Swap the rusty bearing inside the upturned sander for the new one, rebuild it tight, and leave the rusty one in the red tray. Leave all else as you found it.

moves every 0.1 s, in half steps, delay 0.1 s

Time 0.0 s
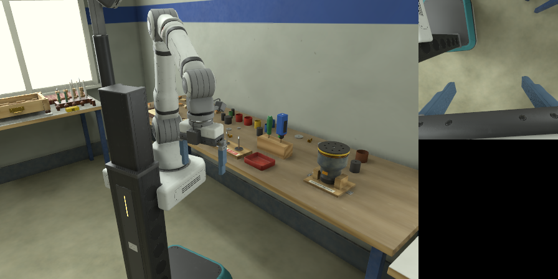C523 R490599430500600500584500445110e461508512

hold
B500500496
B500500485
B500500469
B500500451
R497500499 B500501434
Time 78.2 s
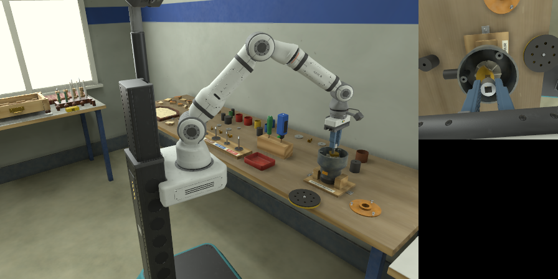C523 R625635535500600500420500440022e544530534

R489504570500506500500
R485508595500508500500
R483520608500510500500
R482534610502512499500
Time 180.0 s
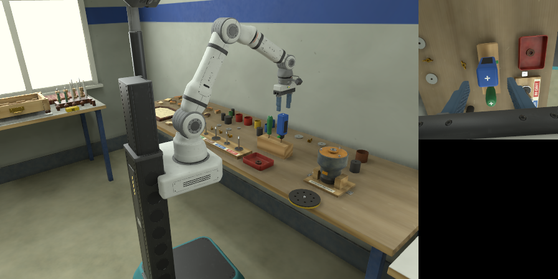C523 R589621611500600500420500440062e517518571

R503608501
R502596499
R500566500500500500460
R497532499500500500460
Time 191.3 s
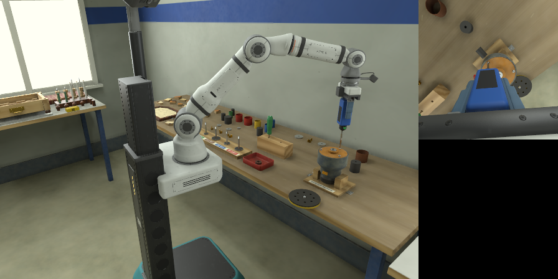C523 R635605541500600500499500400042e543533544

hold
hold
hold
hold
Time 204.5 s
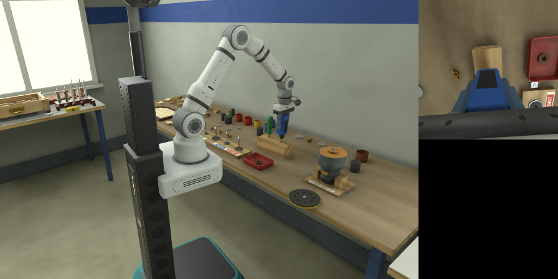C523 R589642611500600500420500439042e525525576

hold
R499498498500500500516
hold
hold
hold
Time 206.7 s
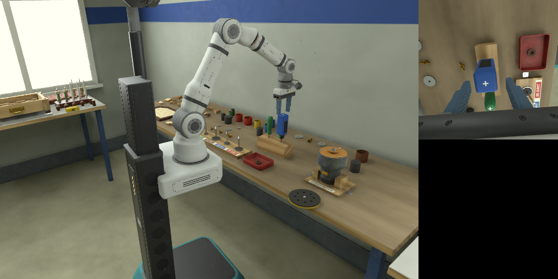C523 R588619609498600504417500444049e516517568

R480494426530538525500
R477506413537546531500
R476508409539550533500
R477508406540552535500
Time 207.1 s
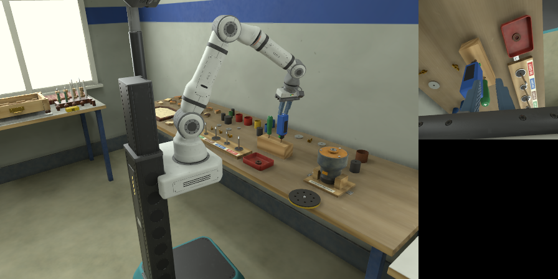C523 R583619591483593532404492472024e515515556

R478506404540552535500
R480506403540550535500
R483506404539550533500
R483504404539552533500
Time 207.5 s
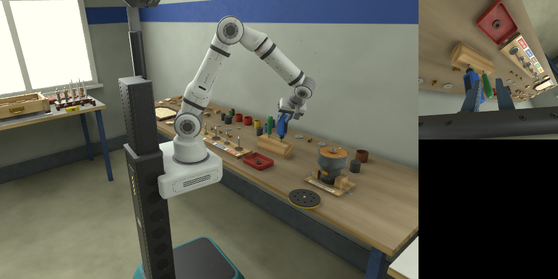C523 R578620571481573566404471505024e519516541

R484502402540552535500
R486504401540550535500
R488504400539550533500
R487504398539550533500
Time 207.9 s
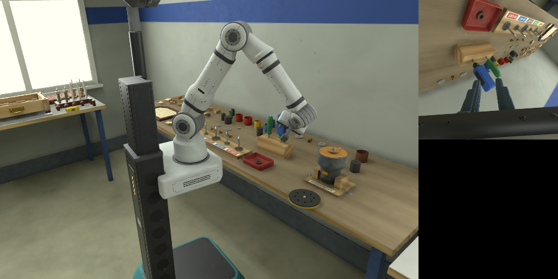C523 R575621549497546589422444527024e523521523

R486504397540550535500
R490504395540552535500
R490504395539552533500
R490506393539550533500
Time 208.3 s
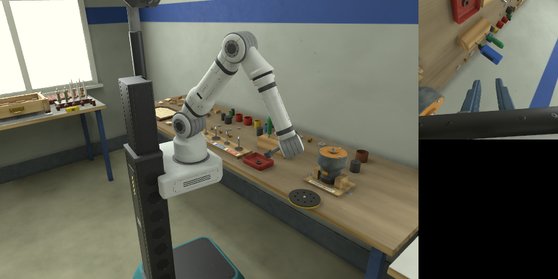C523 R572621527526520595451418531024e522529503

R491508391539550533500
R492508388540550535500
R491514391539550533500
R495538398537548531500
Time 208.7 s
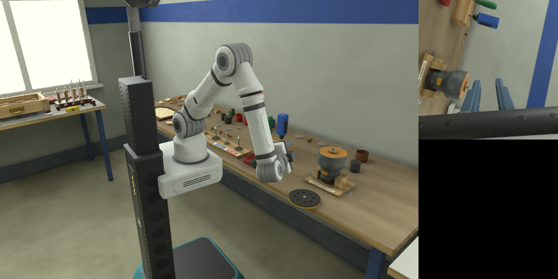C523 R570623503557503582483403516024e515536487

R498568411533544528500
R505598443522530520500
R511620477510516509500
R515632501503506503500
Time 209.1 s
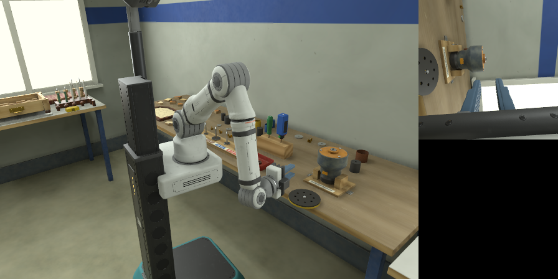C523 R571643490574500567499400500024e515553472

R514632510
R513628512
R513620512
R510594509
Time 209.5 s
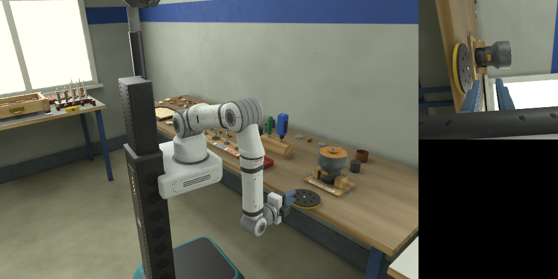C523 R574671492574499567500400499024e524578464

R506562506
R503530503
hold
hold
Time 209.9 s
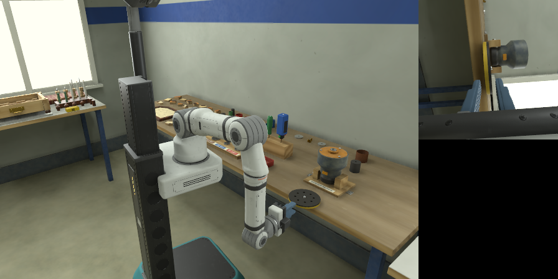C523 R574679493574500567500400500024e526586463

hold
hold
R509498507501500502500
R519498517501500504500
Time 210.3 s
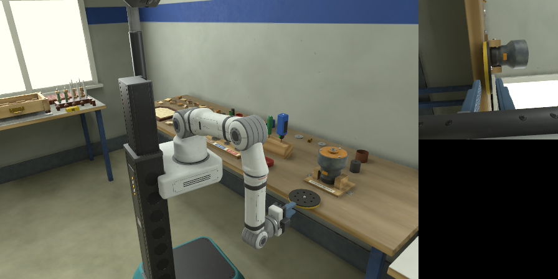C523 R575679494575500567500400500024e526586463

R528498524
R528500526
R526500525
R523500522
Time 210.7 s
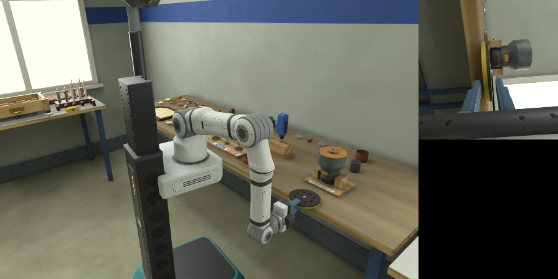C523 R581679499574501567502400499024e532585467

R513500512
hold
R500500500
R500500500500500500476
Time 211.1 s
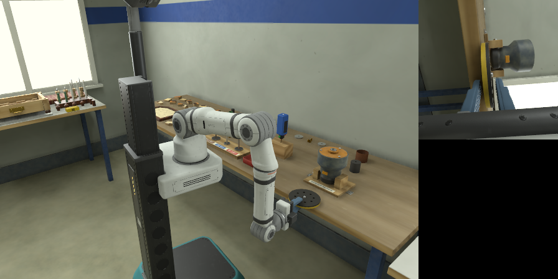C523 R583679500574501567502400499024e533585468

hold
hold
hold
hold
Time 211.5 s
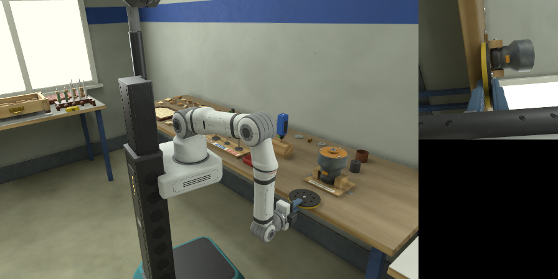C523 R583679500574501567502400499011e533585468

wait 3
R500494500
R500490500
R500488500
R500486500
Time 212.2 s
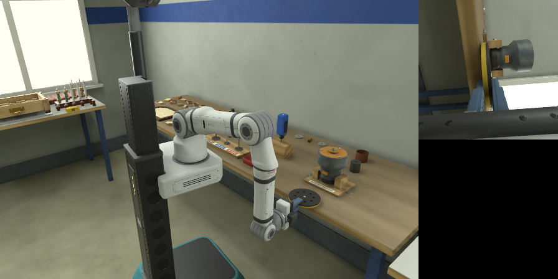C523 R583678500574501567502400500011e533584469

R500478500
R500470500
R500468500
R500472500
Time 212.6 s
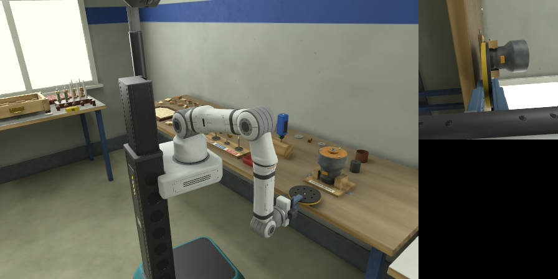C523 R583673500575501567502400500011e532578470

R500482500
hold
hold
hold
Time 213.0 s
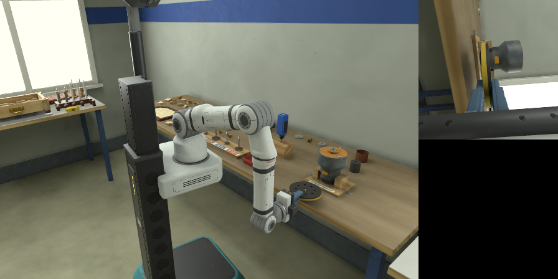C523 R583670500574501567502400500011e532576470

R501482504
R506460506500498500500
R517436513500490500500
R527418522502484499500
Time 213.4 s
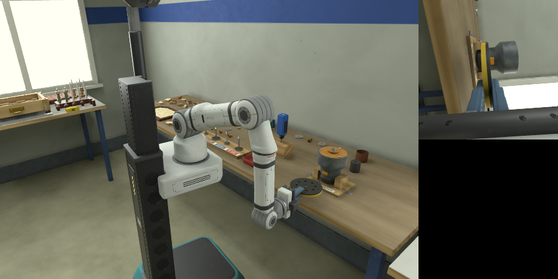C523 R584662501573501569502400500011e532569473

R535404526501482497500
R537400527499482498500
R540402528499480498500
R546408533502478499500
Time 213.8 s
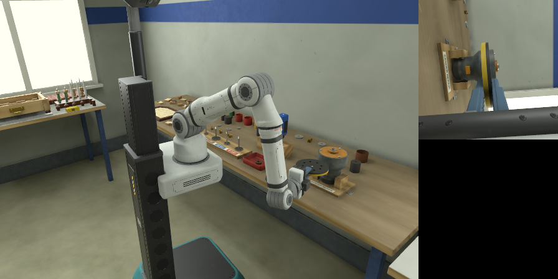C523 R592642507562501578501400500011e533553485

R560424542502476499500
R573446550501474497500
R583470555501474497500
R585490554500476500500
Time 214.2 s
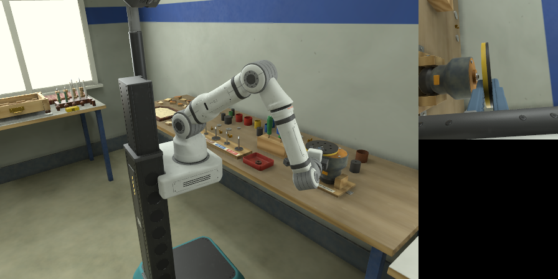C523 R608629517546500589500400500011e541551496

R577500549500480500500
R563506539501484497500
R540520524501490497500
R519530510
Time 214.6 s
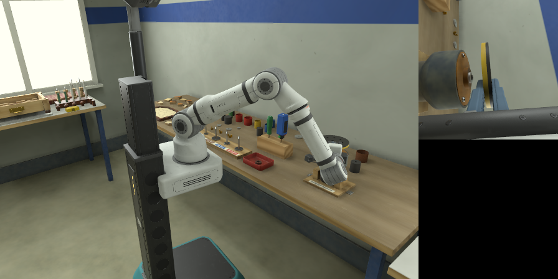C523 R621631526534500594500400500011e550559501

R505520502
hold
R500500500
hold
hold
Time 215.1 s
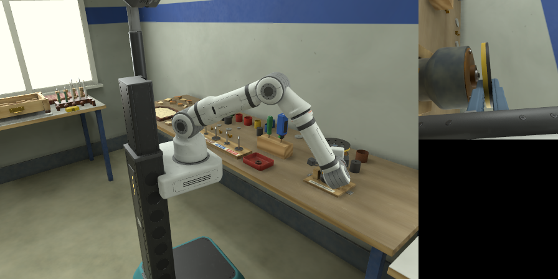C523 R622634526534500594500400500011e551561501

R500502500501500502500
R498504501
R498506501
R500504500
R500504500
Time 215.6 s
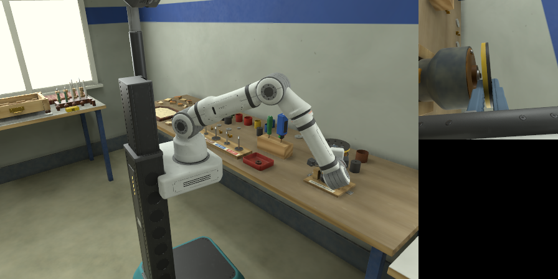C523 R622635526534500594501400500011e552562501

R500504500
hold
R500502500
hold
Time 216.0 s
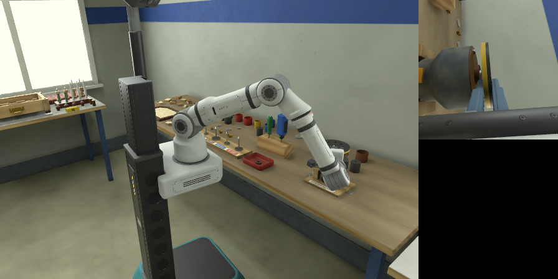C523 R622636526534500594501400500011e552563500

hold
hold
R500500500
R499502498502500499500
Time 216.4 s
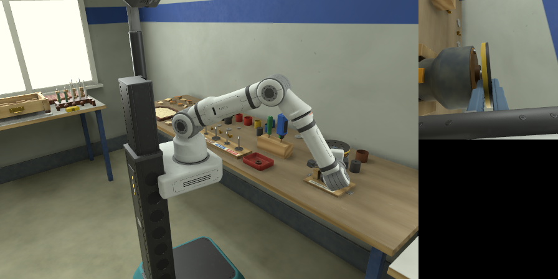C523 R622636526534500594501400500011e552563500

hold
R500502500
hold
hold
R500502500
